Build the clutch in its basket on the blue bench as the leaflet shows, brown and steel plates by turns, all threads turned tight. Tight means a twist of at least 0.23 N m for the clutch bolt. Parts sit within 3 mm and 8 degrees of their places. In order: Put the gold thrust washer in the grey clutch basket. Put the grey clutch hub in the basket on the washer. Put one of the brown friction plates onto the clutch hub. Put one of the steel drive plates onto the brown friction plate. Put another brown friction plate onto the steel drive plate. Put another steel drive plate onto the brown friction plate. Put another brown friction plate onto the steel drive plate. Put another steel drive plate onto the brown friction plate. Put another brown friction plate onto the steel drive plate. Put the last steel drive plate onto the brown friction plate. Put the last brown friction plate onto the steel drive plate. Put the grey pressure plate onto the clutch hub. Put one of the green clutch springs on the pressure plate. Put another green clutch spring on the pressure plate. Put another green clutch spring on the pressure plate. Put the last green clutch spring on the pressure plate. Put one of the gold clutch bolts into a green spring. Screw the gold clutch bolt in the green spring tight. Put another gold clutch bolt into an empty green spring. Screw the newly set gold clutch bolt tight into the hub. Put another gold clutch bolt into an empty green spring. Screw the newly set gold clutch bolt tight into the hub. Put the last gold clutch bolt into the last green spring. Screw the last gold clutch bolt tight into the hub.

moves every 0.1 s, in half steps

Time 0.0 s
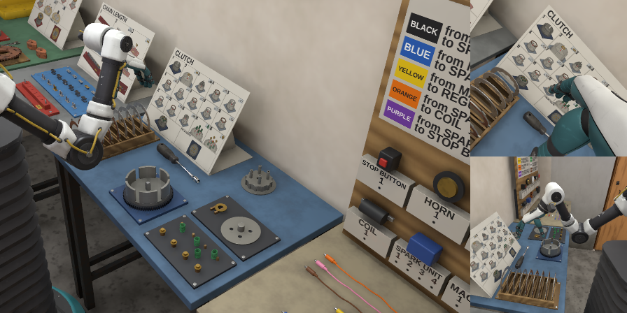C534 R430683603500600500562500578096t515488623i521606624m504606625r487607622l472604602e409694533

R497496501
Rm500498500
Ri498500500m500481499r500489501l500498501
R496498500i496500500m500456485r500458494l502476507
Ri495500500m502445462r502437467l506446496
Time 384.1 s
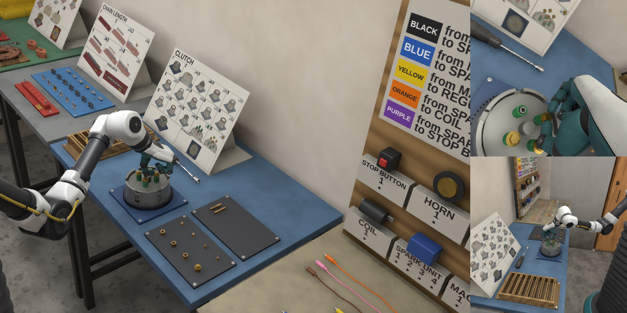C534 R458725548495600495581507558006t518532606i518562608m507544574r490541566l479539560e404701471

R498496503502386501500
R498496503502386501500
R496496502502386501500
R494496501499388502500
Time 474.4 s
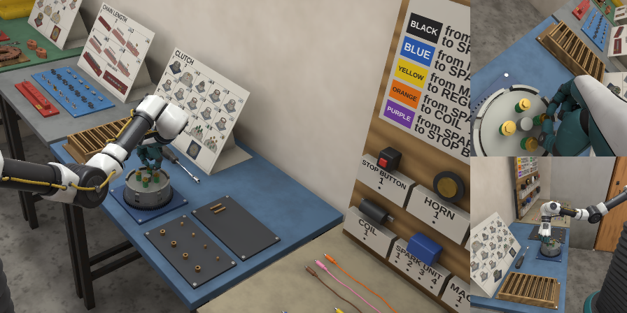C534 R452725557505600495436507576000t517534606i519555608m506544572r490540563l479539557e423683480

R499498494500604500500t501505498i501495498m500500497r500501498l500501498
R499498494500610500500t501506497i501495497m500500497r500501498
R498500496500612500500i501494497m500500497r500501498l500501498
R498500496500614500500
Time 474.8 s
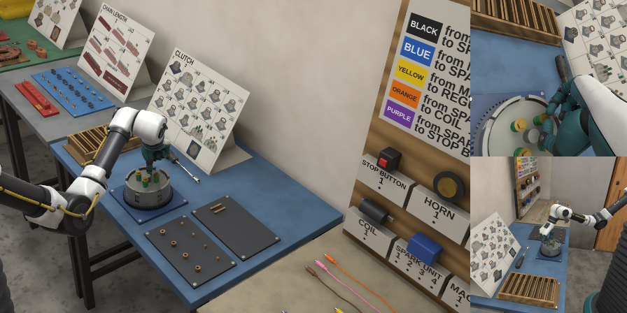C534 R452725556499600493509507599000t517535606i519556608m506544568r490541561l479540555e416696470

R496498495500614500500t501508496i501492495m500500498r500501498l500500498
R496498495500612500500
R496500495500612500500
R494498494498612499500t502509495i502491494m500500498r500500498l500501499
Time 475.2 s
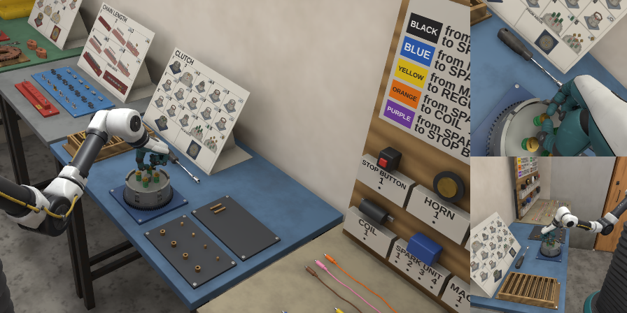C534 R452725555493600496578507562000t518535606i519556608m506544566r490542559l478540554e402700473

R493498496498612499500
R492498497498612499500t501510495i502489494m500501498r500501498l500501498
R492498497498612499500
R491498499498604499500
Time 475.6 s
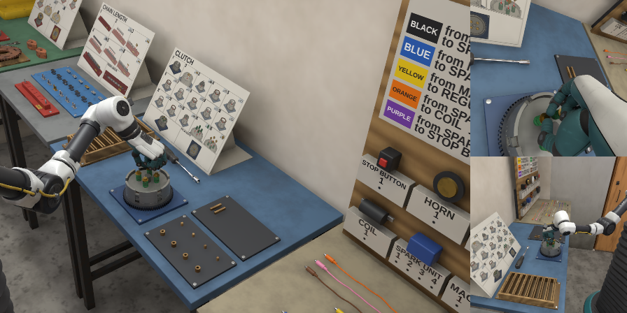C534 R452725555492600502599508487000t518535606i519555608m506545564r490543557l478541552e396693485

R494498498498586499500
R494498498498548499500t501507496i502493496m500500499r500500499
R496498500498488499500t500502499i500498499m500500499r500500499
R497498501500432500500t500498500i499501500m500500501r500500501
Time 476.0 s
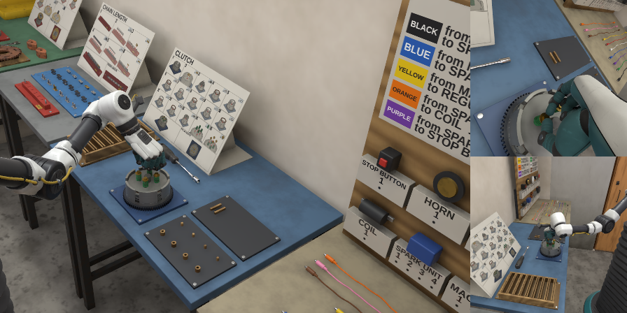C534 R452725555493600502595507471000t518535606i519556608m506545563r490543556l478541551e396687491

R499498502500398500500t500495502i499504500m500500501r500500501
R499498502500382500500t500495501i500504500
R499496502500378500500t500498500
R501496503501380498500
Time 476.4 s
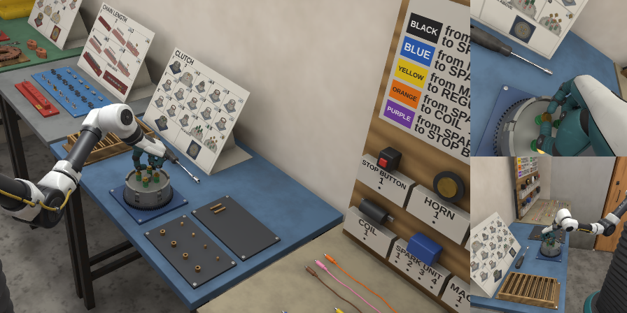C534 R452725555493600496585508551007t518531607i519560608m506545564r490543557l478541551e398698478

R501496503501380498500t500501499i500502500m500499504r500498503l500500503
R499496502501378498500m500499507r500498504l500499503
R496494502502378501500i499502500m500499507r500500504
R496496502502380501500m500500505r500500504l501498503
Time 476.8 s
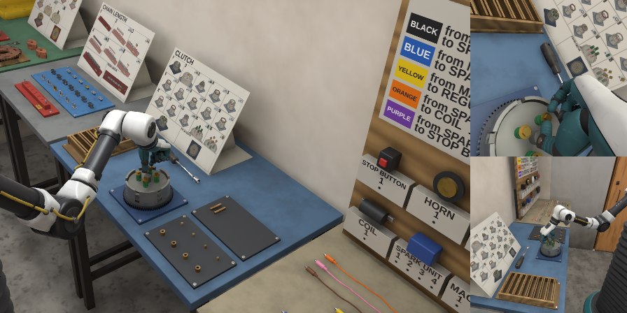C534 R452725556500600492514507599006t518532606i518562608m506544571r490541562l478540554e411699470

R496494502502384501500m500500503l501498503
R494494501501390503500t500505500i501495500m500500502r500499504l501499505
R494494501499394502500
R496494500499394502500i501495500m500500501
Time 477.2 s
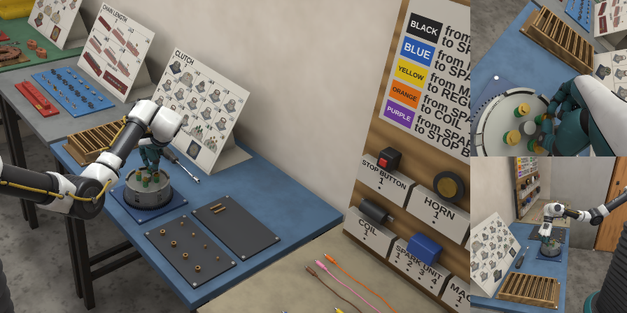C534 R452725556505600494439508579001t518535607i519558608m506543574r490540566l479539560e422688476

R496494500502406501500t500499499i500499499
R496494500502422501500t499501498i500497498m500500499r500500499l500500499
R495496497499440502500m500500497r500500497l500500498
R495494497499474502500t500503499i501496499l500500497
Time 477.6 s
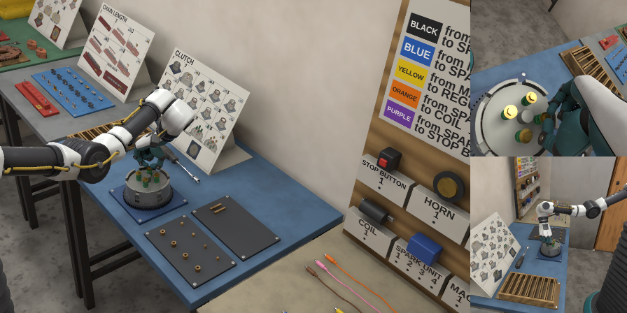C534 R452725557506600497408506538000t517535605i519556607m506543572r491540564l479539558e423672489

R495494497500512500500t501504499i501496498m500500497r500500497
R499496494500546500500m500500497r500500497l501501497
R500496496500566500500t501506498i501495498m500500497
R499498497500578500500t501507497m500500497r499500497l501501498
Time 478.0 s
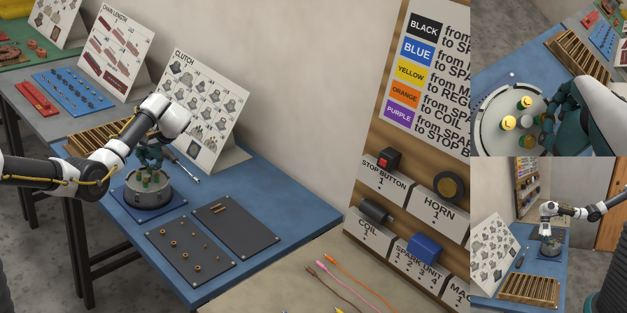C534 R452725557505600496427507568000t517535606i519556608m506544568r491540561l479540555e424680483

R499498497498592499500i501493497m500500497r499500497l500500498
R498498496500606500500t501508496i501492496m500500497l500500498
R498498496500614500500t501509495m500501498r500501498l500501498
R499498494500616500500i501491495
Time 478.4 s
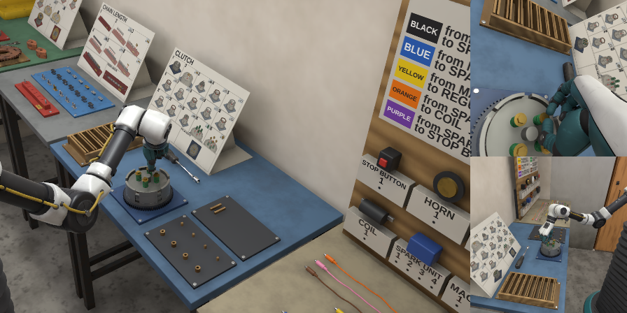C534 R452725556500600493493507600000t517536606i519556608m506544565r490541558l479541552e418694471

R496498495500618500500t501510495m500501499l500501499
R496498495500618500500t502511494i502490494r500501499
R496498495500618500500
R496500495499616497500
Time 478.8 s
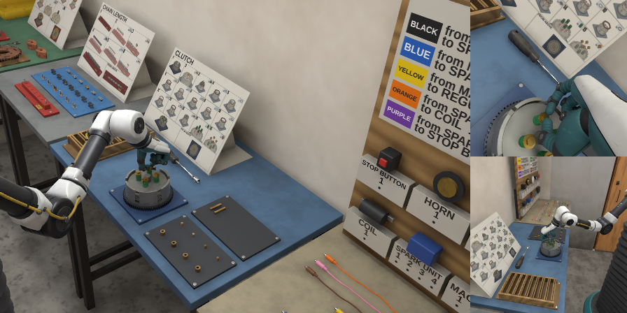C534 R452725555494600496570507571000t518536607i521556608m506545564r490542557l478541552e405700472

R492498497498616499500t501511493m500500499r500501499l500500499
R492498497498618499500
R494498498498618499500
R493498500498616499500
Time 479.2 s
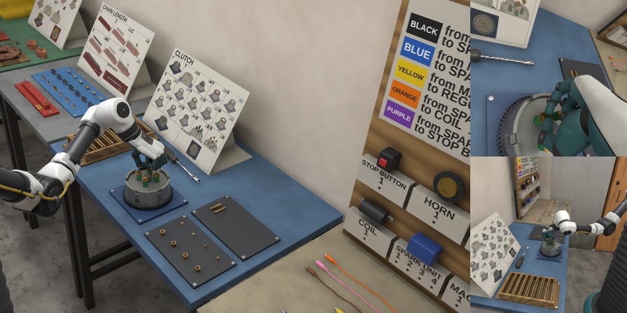C534 R452725555492600501600508494000t518536606i521556608m506545563r490543556l478541551e396694483

R493498500498596499500
R494498498498570499500t501509495i499491495
R496496500498542499500t501504498i500497498
Rt500499500i500501500
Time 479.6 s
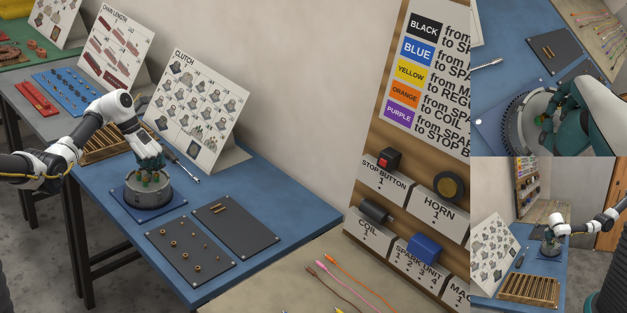C534 R451725555494600503588507453000t517536606i520556608m506545563r490543556l478541551e397685493

Rt501497500i502503500
Rt501495501i501504500
Rt500497500i500505500m500500502r500499501l500499501
Ri498503500m500499505r500499504l501498503
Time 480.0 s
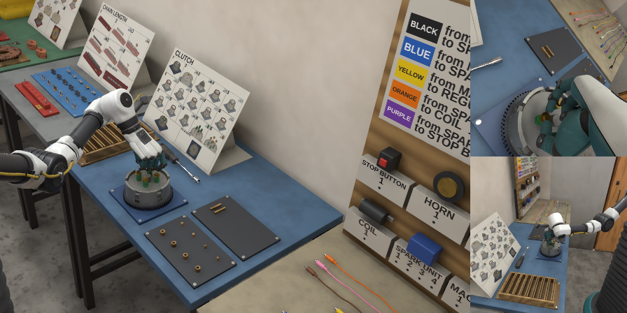C534 R451725555494600503588507452006t518532606i521561608m506545564r490542557l478541552e397684493

Rm500500506l501498505
Ri498501500m500500506r500499507
Rm500500505
Ri499500500m500499504r500499504l500500502
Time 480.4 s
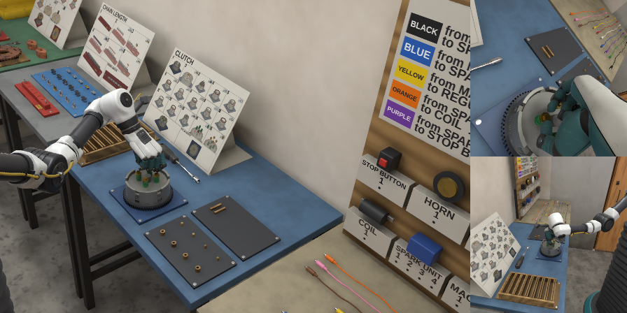C534 R451725555494600503588507453006t518532606i519562608m506544572r490541564l479539556e397684493

Ri499500500
Rr500500501l500500502
R498496499500496500500m500500501
R498498499500468500500r500500501l500500502
R501500498500434500500
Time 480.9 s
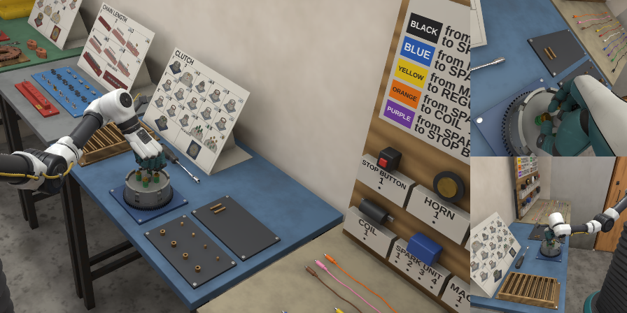C534 R451725555493600503592507461006t518532606i518562608m507543574r490540566l478539559e396686492

R501500498500406500500
R501496498503390499500
R500496500501382498500
R499496502501380498500
